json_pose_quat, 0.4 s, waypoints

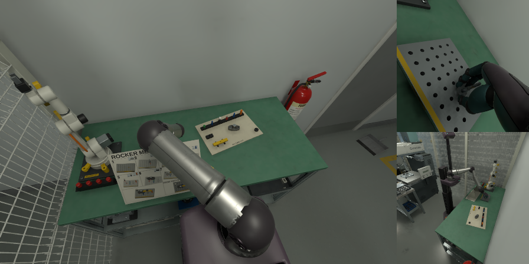R 640 219 37, 0 1 -100, 84 54 1, 12, tips 10 39 123, 26 65 125, 4 67 125, -10 43 56, -22 42 51. Base. Head -11 53. Camera 16 142 926, 59 -12 -80, -20 -98 0
{"arm": {"position": [0.640, 0.219, 0.037], "rotation": [0.002, -0.479, -0.878, -0.004], "gripper": 0.012, "thumb": [0.010, 0.039, 0.123], "index": [0.026, 0.065, 0.125], "middle": [0.004, 0.067, 0.125], "ring": [-0.010, 0.043, 0.056], "little": [-0.022, 0.042, 0.051]}, "base": [0.000, 0.000, 0.000], "head": [-0.200, 0.920]}

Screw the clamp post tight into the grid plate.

{"arm": {"position": [0.641, 0.217, 0.038], "rotation": [0.001, -0.484, -0.875, -0.003], "gripper": 0.035, "thumb": [0.012, 0.023, 0.124], "index": [0.026, 0.075, 0.125], "middle": [0.004, 0.077, 0.125], "ring": [-0.010, 0.043, 0.059], "little": [-0.022, 0.041, 0.054]}}
